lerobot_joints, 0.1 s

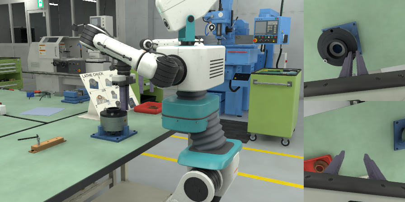R joints 117 55 -107 109 -74 90 -108, 424 -260 979, 0 0 -100, 35 94 0, 64. L joints 115 11 -109 100 -68 73 78, 394 0 932, 0 0 -100, -7 -100 0, 12. Torso joints 323. Base. Camera -457 1191 1256, 49 -85 -20, -86 -50 0
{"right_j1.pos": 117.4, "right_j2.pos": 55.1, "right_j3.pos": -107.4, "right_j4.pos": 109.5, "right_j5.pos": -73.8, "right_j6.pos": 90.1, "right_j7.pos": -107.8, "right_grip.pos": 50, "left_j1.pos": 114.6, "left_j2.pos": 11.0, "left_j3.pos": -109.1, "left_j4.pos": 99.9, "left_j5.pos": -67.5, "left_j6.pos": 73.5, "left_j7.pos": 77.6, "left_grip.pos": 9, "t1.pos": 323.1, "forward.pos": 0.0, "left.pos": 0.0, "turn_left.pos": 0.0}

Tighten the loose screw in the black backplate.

{"right_j1.pos": 117.4, "right_j2.pos": 55.1, "right_j3.pos": -107.4, "right_j4.pos": 109.5, "right_j5.pos": -73.8, "right_j6.pos": 90.1, "right_j7.pos": -107.8, "right_grip.pos": 51, "left_j1.pos": 111.5, "left_j2.pos": 12.0, "left_j3.pos": -105.7, "left_j4.pos": 100.0, "left_j5.pos": -70.7, "left_j6.pos": 76.5, "left_j7.pos": 49.5, "left_grip.pos": 0, "t1.pos": 323.3, "forward.pos": -0.1, "left.pos": 0.0, "turn_left.pos": 0.0}
